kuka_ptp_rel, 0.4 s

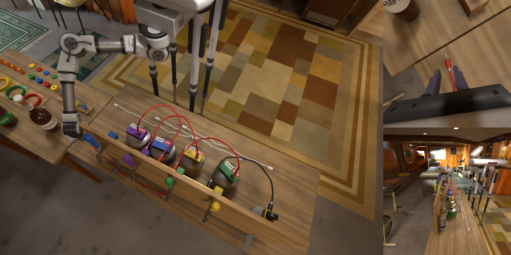R joints 54 103 -128 91 -91 69 143, 722 -240 78, -11 -34 -93, -96 29 0, 30. Torso joints 659. Base. Camera 872 480 1085, -44 -18 -88, -46 89 5

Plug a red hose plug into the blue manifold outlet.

PTP_REL {A1 -3.63, A2 -9.10, A3 0.04, A4 -4.77, A5 -12.96, A6 10.53, A7 4.34}
GRIP(27.4)
SET_torso({t1 -1.3})
